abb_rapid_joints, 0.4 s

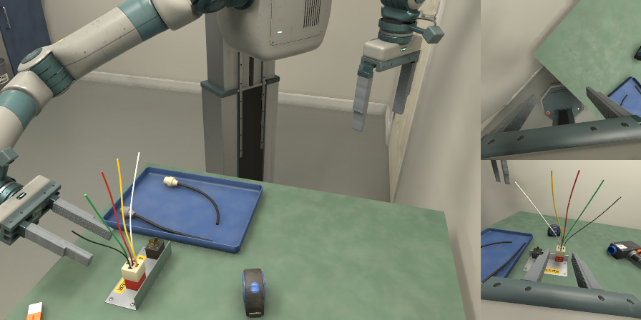R joints 131 132 -131 83 135 -71 -94, 318 -654 106, 74 56 -37, 60 -80 0, 56. L joints 127 -1 -127 116 -63 45 -87, 439 -49 231, 0 0 -100, 0 -100 0, 128. Torso joints 759. Camera 903 -774 618, -68 51 -53, 60 80 0
T_ROB_R: MoveAbsJ [130.8,132.1,-131.2,83.0,135.0,-71.0,-94.4], vmax, fine, tool0;
T_ROB_R: g_MoveTo 55.7;
T_ROB_L: MoveAbsJ [127.2,-1.2,-126.9,116.3,-62.7,45.1,-86.7], vmax, fine, tool0;
T_ROB_L: g_MoveTo 128.0;
Set_torso [759.2];

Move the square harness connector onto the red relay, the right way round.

T_ROB_R: MoveAbsJ [130.0,132.0,-130.1,82.3,135.7,-72.3,-94.7], vmax, fine, tool0;
T_ROB_L: MoveAbsJ [127.1,-1.3,-126.9,116.3,-62.7,45.0,-86.7], vmax, fine, tool0;
